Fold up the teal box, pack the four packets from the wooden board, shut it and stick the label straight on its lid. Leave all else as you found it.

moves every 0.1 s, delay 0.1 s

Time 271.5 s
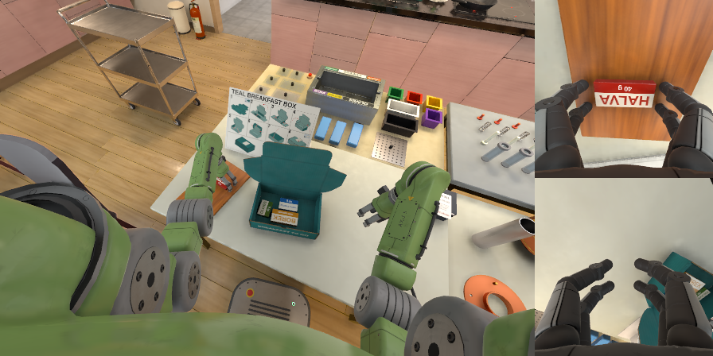C558 R589670316491600501406492468030t518477647i518523646m482523646r482477646e558623248 L447703373500600500416500555099t518557646i518442647m482443646r482558647e451625297

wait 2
Lt500495500i500505500m500506500r500496500
hold
Li500505500m500506500r500495500
Lt500498500i500505500m500506500r500495500
Li500505500m500506500r500495500
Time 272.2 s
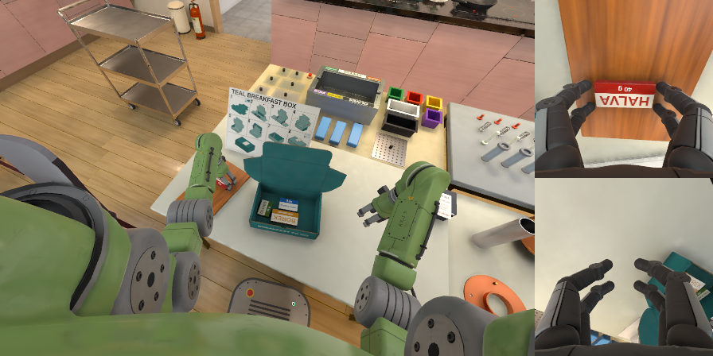C558 R589670316491600501406492468030t518477647i518523646m482523646r482477646e558623248 L447703373500600500416500555090t518553646i518447647m482448646r482554647e451625297

Lt500498500i500505500m500506500r500495500
Lt500497500i500505500m500506500r500495500
Lt500496500i500505500m500501500r500499500
Lt500499500i500502500m500502500r500498500
Lt500496500i500507500m500508500r500492500
Lt500492501i500513500m500514500r500486500
Lt500490500i500515499m500516499r500484499
hold
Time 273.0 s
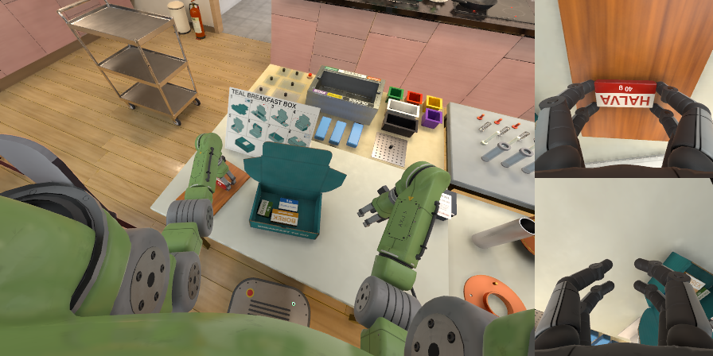C558 R589670316491600501406492468030t518477647i518523646m482523646r482477646e558623248 L447703373500600500416500555081t519550647i518454647m482455646r482549647e451625297

Lr500486500
L500493499
L500483499m500511499r500498500
L500471497500502500500r500502500
L500459493499506500500
